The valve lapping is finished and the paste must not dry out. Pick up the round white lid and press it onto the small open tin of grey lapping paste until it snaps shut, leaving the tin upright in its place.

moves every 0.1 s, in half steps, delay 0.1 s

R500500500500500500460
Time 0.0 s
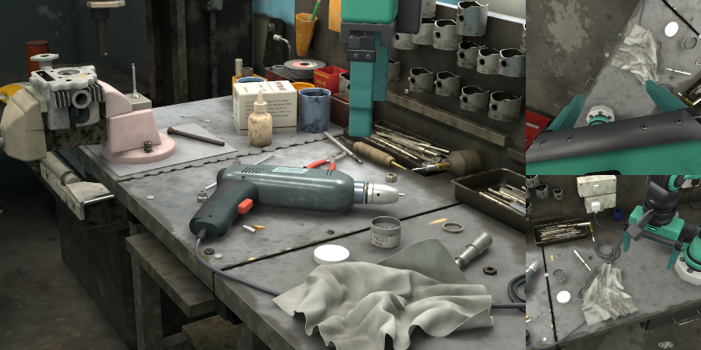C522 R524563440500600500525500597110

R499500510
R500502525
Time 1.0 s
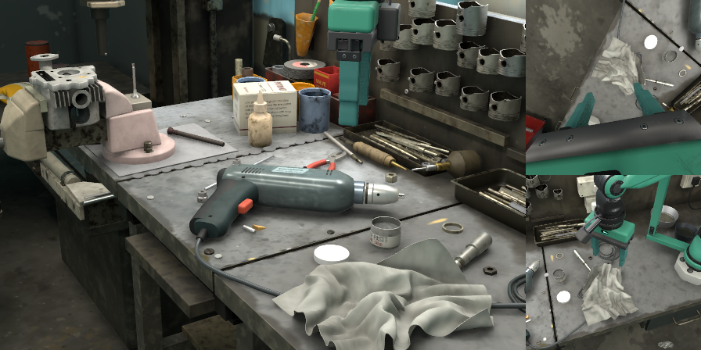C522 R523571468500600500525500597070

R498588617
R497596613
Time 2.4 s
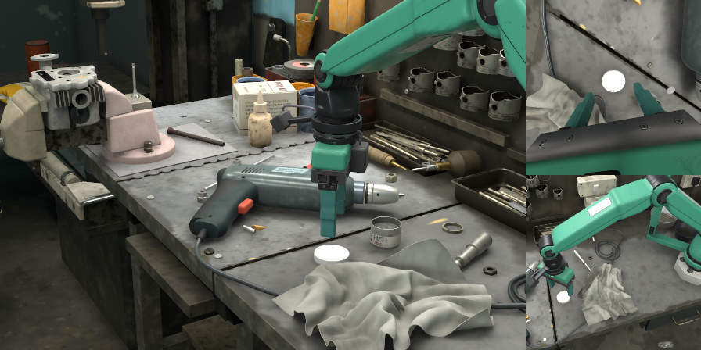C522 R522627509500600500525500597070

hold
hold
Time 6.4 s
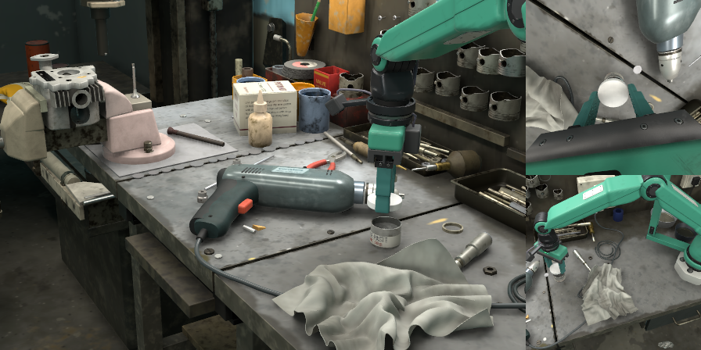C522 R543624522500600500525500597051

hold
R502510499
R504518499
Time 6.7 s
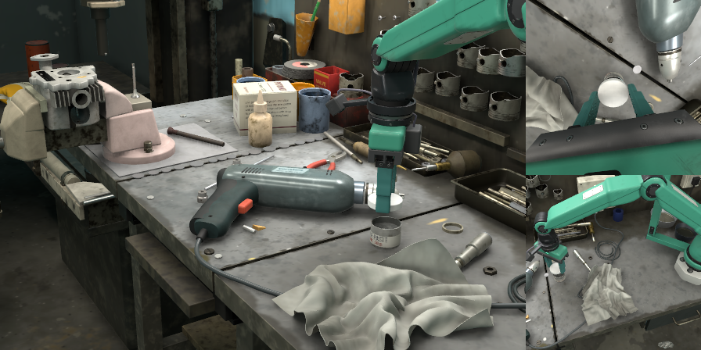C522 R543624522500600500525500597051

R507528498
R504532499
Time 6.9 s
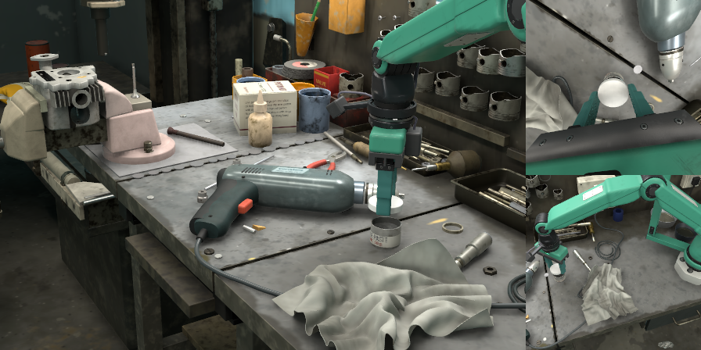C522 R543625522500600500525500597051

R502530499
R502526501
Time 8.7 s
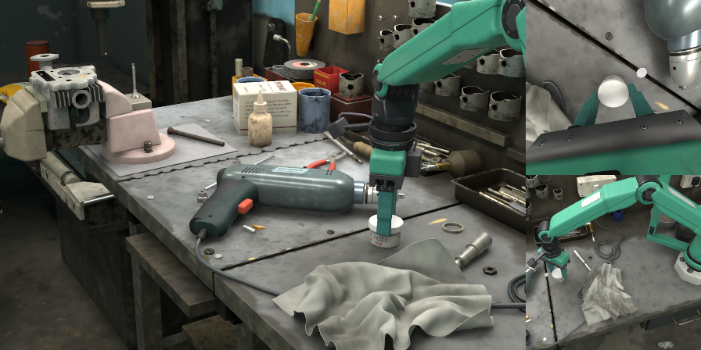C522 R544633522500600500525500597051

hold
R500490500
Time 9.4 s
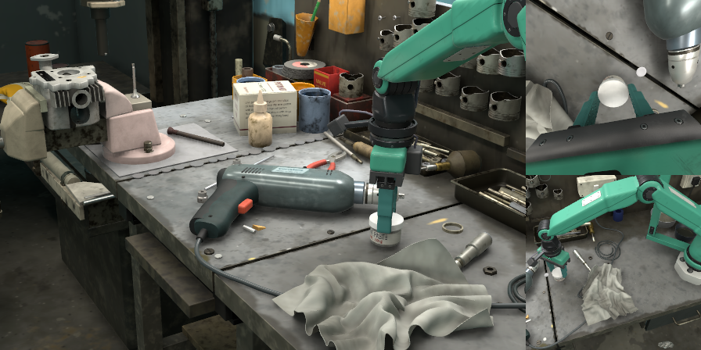C522 R544632522500600500525500597051

R500508500
hold
R500508500500500500525
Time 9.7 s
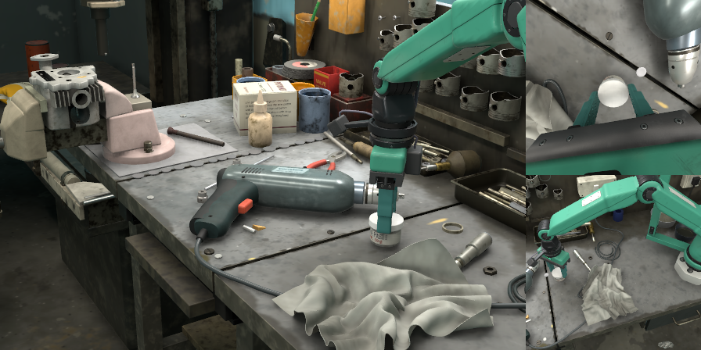C522 R544632522500600500525500597051

hold
hold
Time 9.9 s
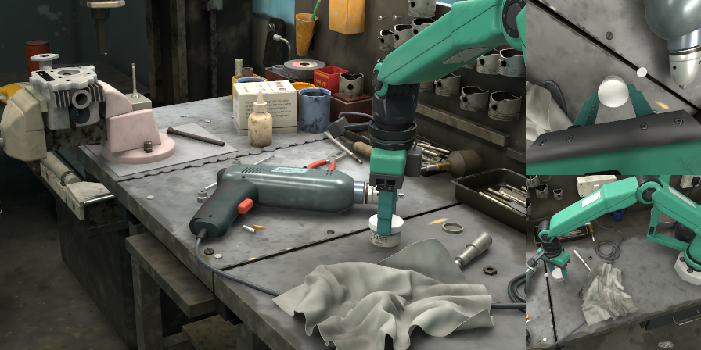C522 R544633522500600500525500597057

hold
R500498500
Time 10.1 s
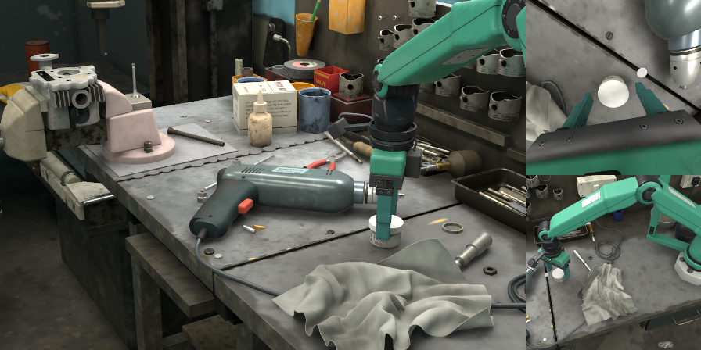C522 R544633522500600500525500597076

R500488500
R500472500
R501446496
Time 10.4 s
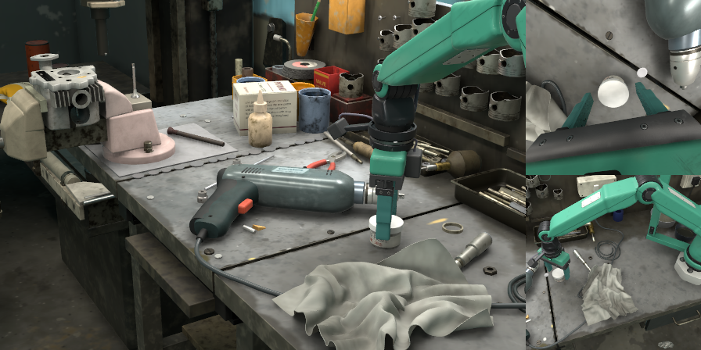C522 R544633522500600500525500597076

R502422492
R506402485
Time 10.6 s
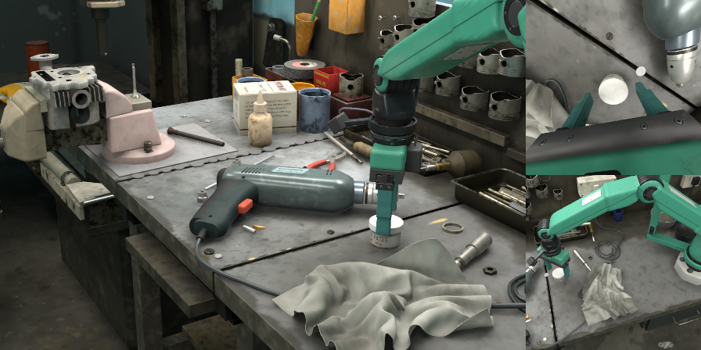C522 R544630522500600500525500597076

R508394479
R509400475
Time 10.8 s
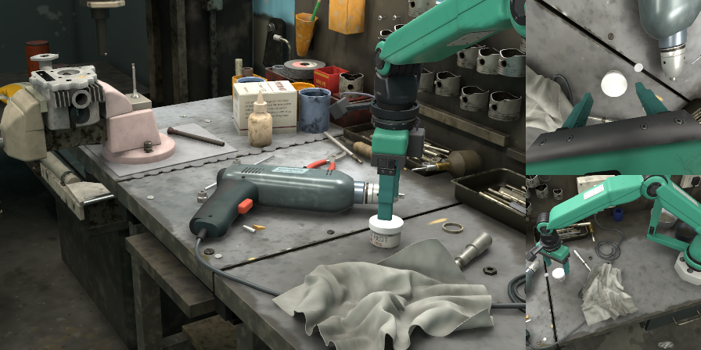C522 R544623521500600500525500597076

R509414475
R508436479
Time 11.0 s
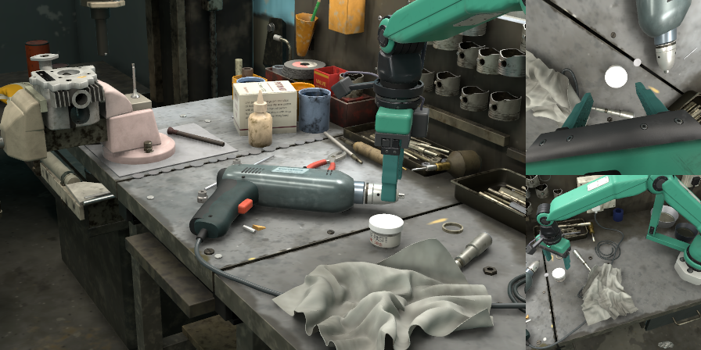C522 R545613519500600500525500597076

R507456483
R503476488
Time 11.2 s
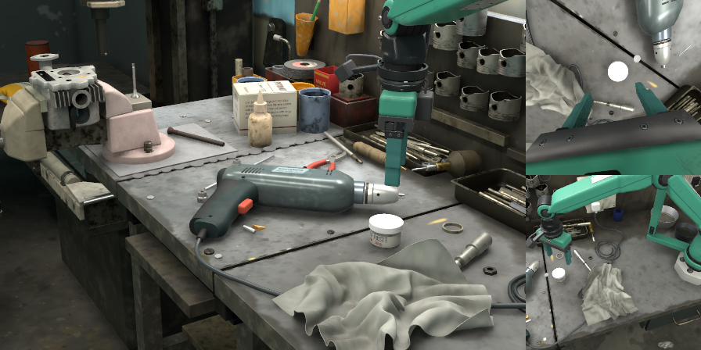C522 R545609518500600500525500597076

R502488494
hold
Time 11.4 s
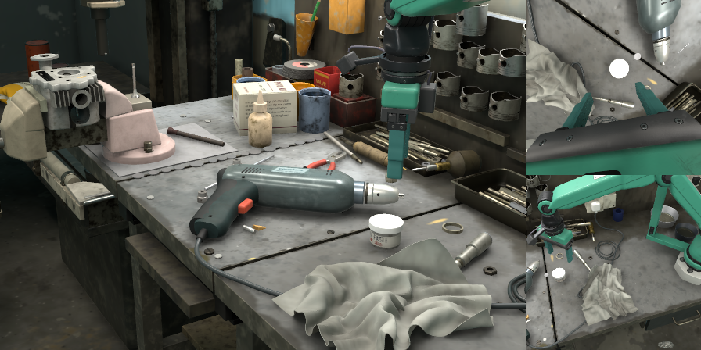C522 R546606516500600500525500597076

hold
hold
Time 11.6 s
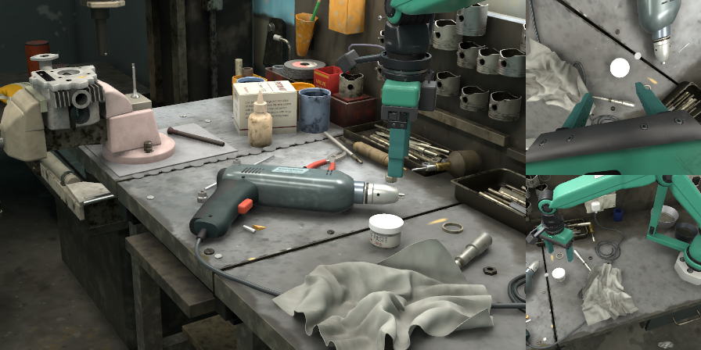C522 R546606516500600500525500597076

hold
hold
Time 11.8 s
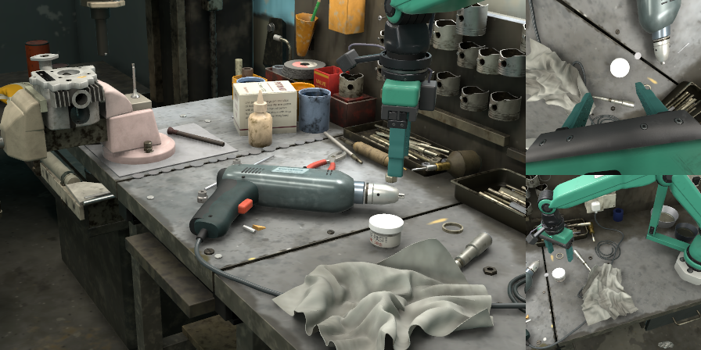C522 R546606516500600500525500597076

hold
hold
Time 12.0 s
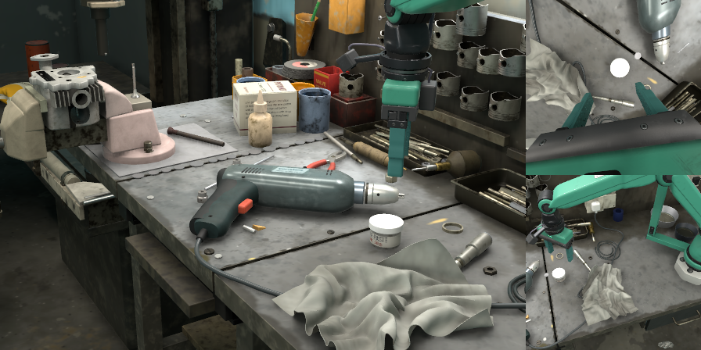C522 R546606516500600500525500597076

hold
hold
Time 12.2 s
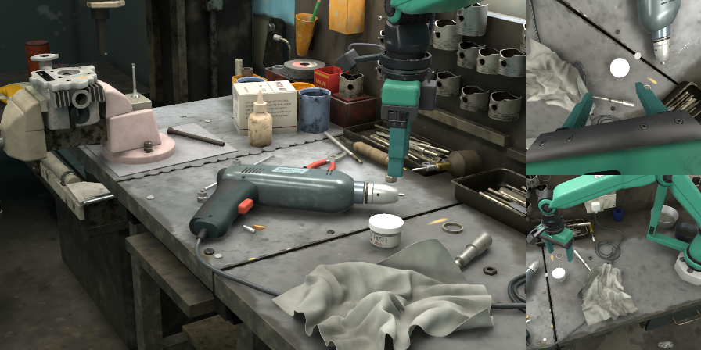C522 R546606516500600500525500597076

hold
hold
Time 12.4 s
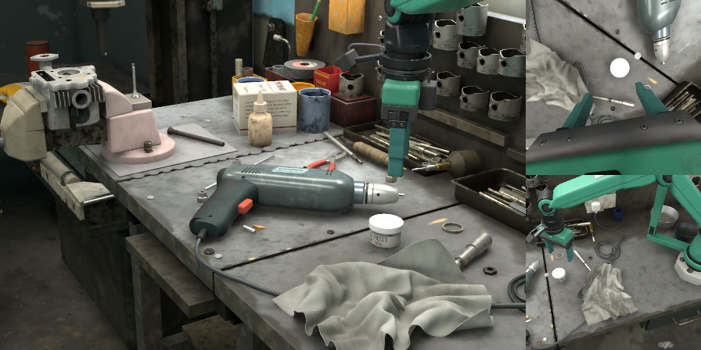C522 R546606516500600500525500597076

done
